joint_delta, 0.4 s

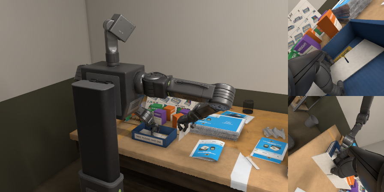R joints 99 90 -139 127 114 -22 -91, 334 -251 981, 33 11 -94, 2 99 12, 0, tips 12 34 105, 19 45 105, 5 45 105, -9 36 47, -18 35 43. L joints 60 15 -114 82 17 -59 104, 487 13 813, 0 0 -100, -100 4 0, 32, tips 12 -9 92, 13 -70 92, 5 -38 53, -9 -35 47, -18 -35 43. Torso joints 858. Base. Camera -956 -789 1672, 81 49 -33, 51 -86 -3

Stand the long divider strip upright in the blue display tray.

Rt501510497i499495498m500496498r500500500l501500500 L511510510538511464503485t500495499i501507499m500500500r500500500l500500500 B500500500
